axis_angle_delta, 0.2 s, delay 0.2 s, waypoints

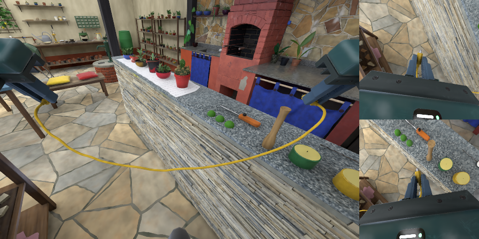R 387 -291 442, 50 -1 -87, -1 -100 0, 12. L 394 291 443, 50 0 -87, -1 -100 -1, 13. Base. Head 0 35. Camera 116 -1 578, 82 0 -58, 0 -100 0

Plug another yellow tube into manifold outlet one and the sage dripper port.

right position: 0.2 0.1 -0.1; rotation: 0.35 0.79 -0.51 0.4; gripper: 0.0
left position: 0.1 0.1 0.1; rotation: -0.54 -0.73 0.42 0.2; gripper: 0.0
base: -1.2 -0.5 -0.2
head: -0.9 -0.3
